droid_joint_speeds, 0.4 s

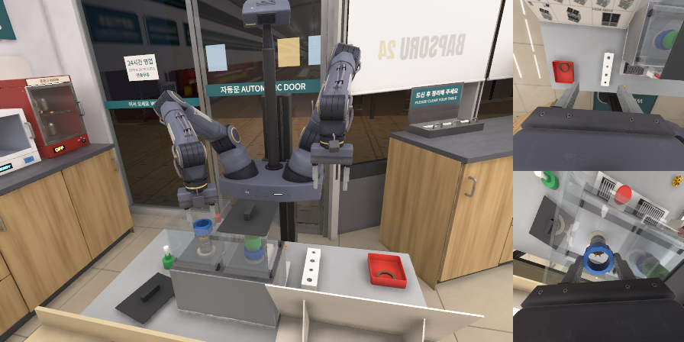R joints 3 51 30 76 -45 71 -170, 563 -100 1000, 1 0 -100, -48 88 0, 56. L joints -6 16 -8 94 -19 69 5, 456 275 1101, 0 -1 -100, -1 -100 1, 72. Torso joints 576. Base. Camera 1234 289 1460, -89 -27 -37, -26 96 -7

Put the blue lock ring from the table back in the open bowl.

[0.03, 0.01, -0.02, 0.07, -0.02, -0.08, 0.02, 0.62, 0.00, 0.00, 0.00, 0.00, 0.00, 0.00, 0.00, 0.35, 0.000, 0.000, 0.000, 0.000]
